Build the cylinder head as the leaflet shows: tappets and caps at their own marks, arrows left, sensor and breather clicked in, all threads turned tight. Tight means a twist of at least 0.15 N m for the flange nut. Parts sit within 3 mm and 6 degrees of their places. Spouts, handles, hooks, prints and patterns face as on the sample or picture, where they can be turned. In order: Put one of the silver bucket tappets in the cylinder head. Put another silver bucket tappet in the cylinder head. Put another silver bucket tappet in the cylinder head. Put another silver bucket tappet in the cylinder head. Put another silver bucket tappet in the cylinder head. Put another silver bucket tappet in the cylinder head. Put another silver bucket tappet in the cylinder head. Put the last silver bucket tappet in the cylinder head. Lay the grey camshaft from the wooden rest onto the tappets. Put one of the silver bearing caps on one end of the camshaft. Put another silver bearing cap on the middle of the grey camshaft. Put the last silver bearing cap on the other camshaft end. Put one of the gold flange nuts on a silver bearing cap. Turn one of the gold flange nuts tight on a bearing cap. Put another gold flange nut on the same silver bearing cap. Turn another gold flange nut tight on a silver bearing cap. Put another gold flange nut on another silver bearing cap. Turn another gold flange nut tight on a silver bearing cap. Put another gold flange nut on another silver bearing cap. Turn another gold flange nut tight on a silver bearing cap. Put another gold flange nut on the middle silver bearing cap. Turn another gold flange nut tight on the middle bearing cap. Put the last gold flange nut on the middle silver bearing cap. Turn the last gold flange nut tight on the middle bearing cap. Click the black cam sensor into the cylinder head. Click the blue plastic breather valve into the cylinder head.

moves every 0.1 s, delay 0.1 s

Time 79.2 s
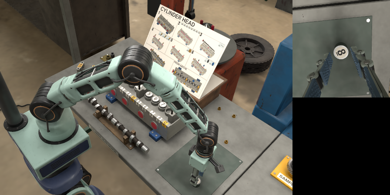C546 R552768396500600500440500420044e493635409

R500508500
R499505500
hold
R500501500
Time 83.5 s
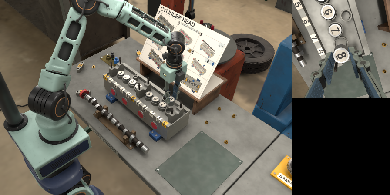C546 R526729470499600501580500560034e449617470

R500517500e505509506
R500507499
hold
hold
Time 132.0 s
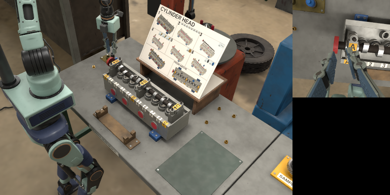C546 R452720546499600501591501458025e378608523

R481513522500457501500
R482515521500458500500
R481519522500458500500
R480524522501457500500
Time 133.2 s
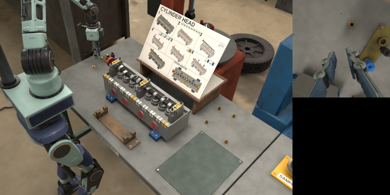C546 R426751576499600499498501600025e386616534

R482531520501461500500e506519518
R485530518501466500500
R488526514500473500500
R493519508500483501500
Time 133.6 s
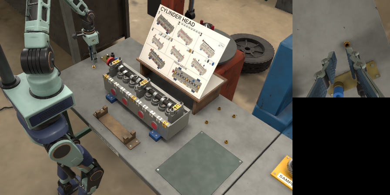C546 R419763583500600499448501586025e389624542

R496510504501492501500
R499504501
hold
R500500500500500500500
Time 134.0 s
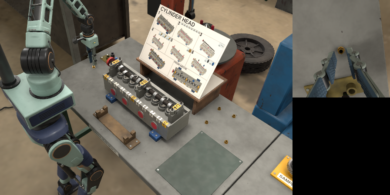C546 R416770587499600500430500572025e391628545

hold
hold
R500502499
R500505500
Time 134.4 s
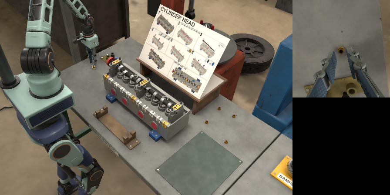C546 R416770587499600500430500572025e391628545

R500509500500499500500
R500511500500498500500
R500510500
R501508501
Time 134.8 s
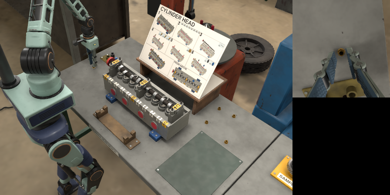C546 R416774586499600499429500571025e392630547

R501507500
R500506500
hold
R500501500
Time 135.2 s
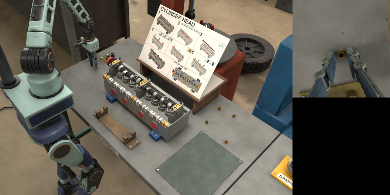C546 R416777587499600499429500571025e393632549

R500501500500500500475
hold
hold
hold
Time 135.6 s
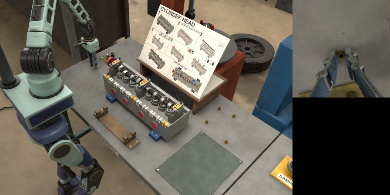C546 R416777587499600499429500571014e393632549

hold
hold
hold
hold
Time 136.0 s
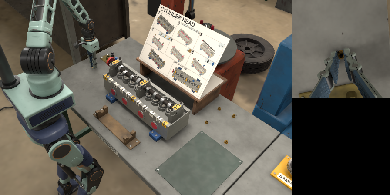C546 R416777587499600499429500571013e393632549

R501496499500499500500
R502490498500497500500
R504482496500492500500
R507475493500486500500
R512469489500477500500
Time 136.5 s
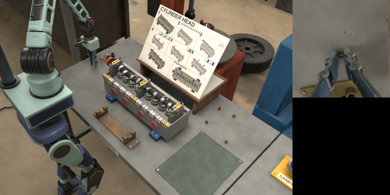C546 R417774586499600500427500568013e393629546

R518464484500467500500
R522463481499461500500
R522463479499458500500
R523463479499457500500e516475467
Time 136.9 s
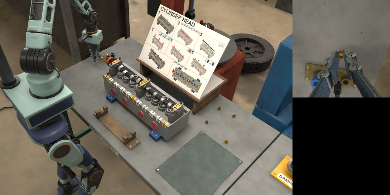C546 R424759580500600500404500527013e400617535

R523464479499457500500e513478467
R523464479499457500500e513480466
R523464480499457500500e511482465
R523465480500457500500e508484466
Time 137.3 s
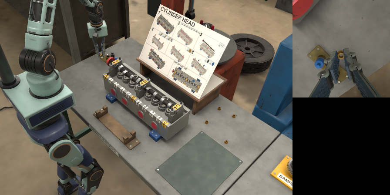C546 R434743570500600500407500464013e407607520

R523467479500457500500
R522472479499457500500
R523477479499456500500
R523484480499457500500
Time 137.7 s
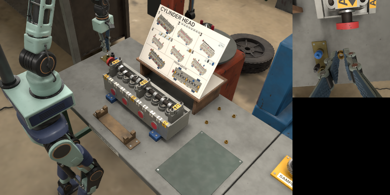C546 R444728561500600500448500415013e410601506

R523489480500456500500
R523494480500457500500
R522497480500458500500
R520501482500462500500
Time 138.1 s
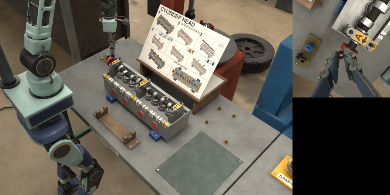C546 R453723554500600500502500400013e413599498

R517505485500467500500
R512506489499477500500
R507504493499486499500
R503502497500493499500
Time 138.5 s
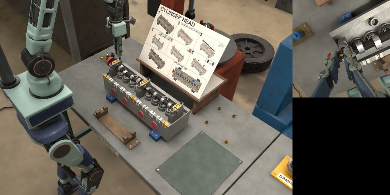C546 R461724547499600500552500415013e417599496

hold
hold
hold
R500501500
R500503500
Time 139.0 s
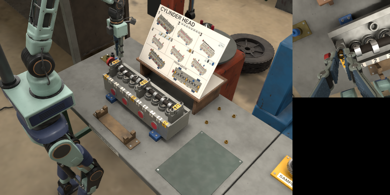C546 R463725545500600499559500420013e418599495

R500505500
R500505501
R500505501
R500505500
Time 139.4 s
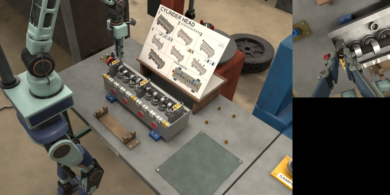C546 R463727546500600499559500420013e418600496

R500505500
R500505500
R500504500
R500503500
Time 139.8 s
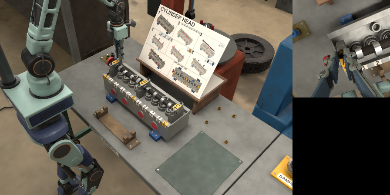C546 R463729546500600499559500420013e420601497

R500502500
hold
hold
R500502500500519500500e496500505
R500502500500538500500
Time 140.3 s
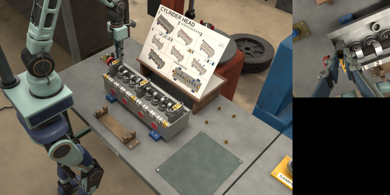C546 R463729546500600500559500420013e420601497

R500502500500548500500
R500502500500552500500
R500502500500554500500
R500502500500555500500
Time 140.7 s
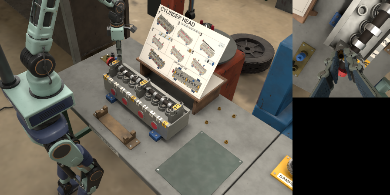C546 R463729546500600500499500400013e417601500

R500502500500554500500
R500502500500554500500
R500502500500554500500
R500502500500554500500
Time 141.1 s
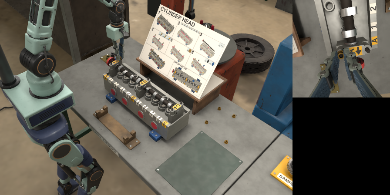C546 R463729546500600500435500424013e415601502

R500502500500554500500
R500502500500555500500e491502510
R500502500500555500500
R500502500500554499500
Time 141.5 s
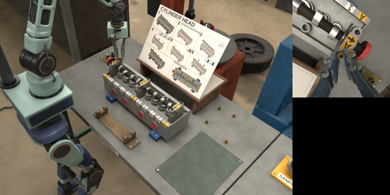C546 R463729546499600500400499504013e412601506

R500502500500554499500
R500502500500554499500
R500502500500555500500
R500502500500554500500
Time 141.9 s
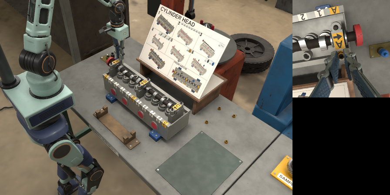C546 R463729546500600500433500574013e409602509

R500502500500554499500
R500502500500554499500
R500502500500554499500e489504514
R500502500500554500500
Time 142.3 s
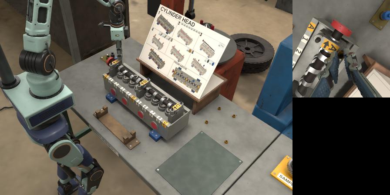C546 R463729546500600500506500600013e405603512

R500502500500554499500
R500502500500554499500
R500502500500554499500
R500502500500554499500
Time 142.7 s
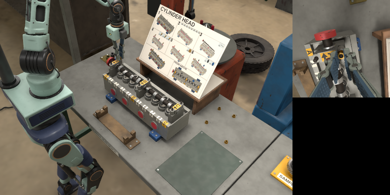C546 R463730546499600500575501566013e401605518

R500502500500555499500
R500502500500554499500e485510518
R500502500500555499500
R500502500500552499500
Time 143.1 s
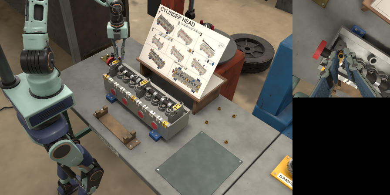C546 R462730546499600500600501492013e396608524

R500502500500539499500
R500502500500523499510
R500502500500511499508
hold
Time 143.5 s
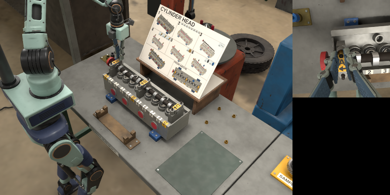C546 R462730546499600500581501441013e392611529

hold
R500500500500497500500
R500500500500481500500
R500500500500462500500
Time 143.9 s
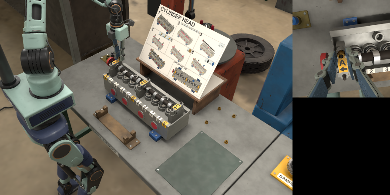C546 R462730546500600500578500438021e391612529

R500499500500451500500
R500499500499447501500
R501500500499445501500
R501500500500444500500e512493486
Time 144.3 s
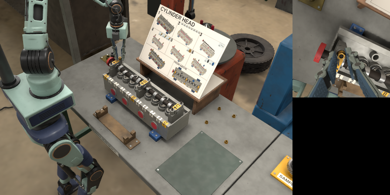C546 R462730546500600499600500499021e396607523

R500499500500445500500
R499499500500445501500
R500500500500445501500
R501500500500445500500
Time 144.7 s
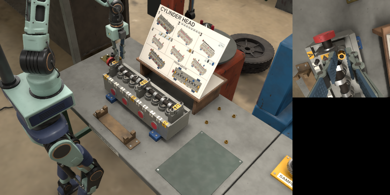C546 R462730546500600499568501574021e401604517

R500500500500445500500
R500500500500444501500
R500500500500444501500
R500500500500445500500e506498493
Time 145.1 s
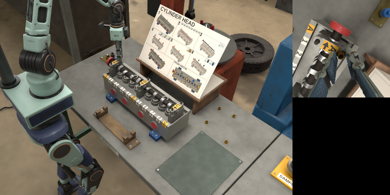C546 R462730546500600500501500600021e406602512

R500499500500446500500
R499499500499445500500
R500500499499445500500
R500500500500444501500
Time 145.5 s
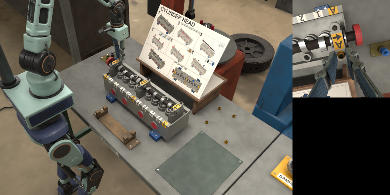C546 R463729546500600500421500561021e409601508

R500500500500444501500
R500500500500444500500
R500500500500445500500
R500500500500445500500
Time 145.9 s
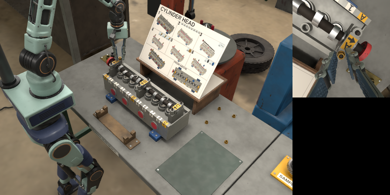C546 R463730546500600499401500483021e413601505

R500500500500445500500
R500500500500444500500e504500495
R500500500500445501500
R500500500500445501500
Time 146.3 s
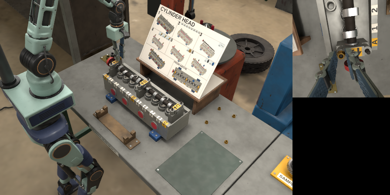C546 R463729546500600500446500416021e415601502

R501500500500444500500
R500499500500446500500
R499499500500454500500
R500500500500461500500
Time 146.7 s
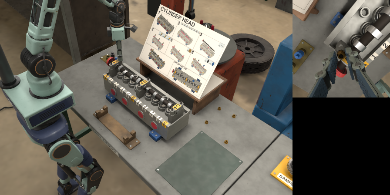C546 R463729546500600499525499403021e418601499

R500501500500465500500
R500501500500472501500e515502486
R500500500500479501500e522503478
R501499500501488500500e516502482
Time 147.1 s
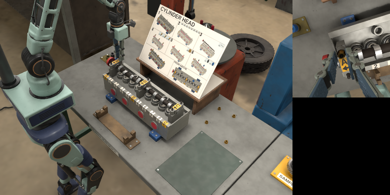C546 R462730546500600499570500429021e422601496

hold
R499500501
R500500500500500500479
hold
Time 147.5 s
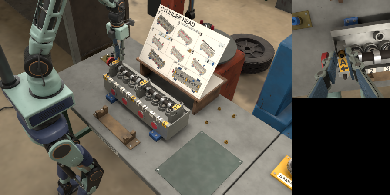C546 R463729546500600500577500437021e426602491

hold
hold
hold
hold
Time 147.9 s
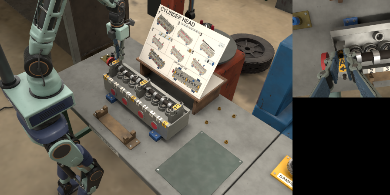C546 R463729546500600500577500437013e426602491

hold
hold
R500500500500520500500
R500500500500540500500
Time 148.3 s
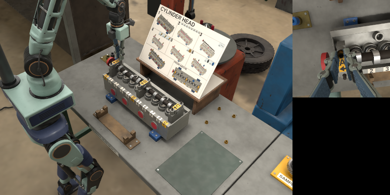C546 R463729546500600500575500434013e426602491

R500500500500550500500
R500500500500554500500
R500500500500556500500
R500500500500556500500
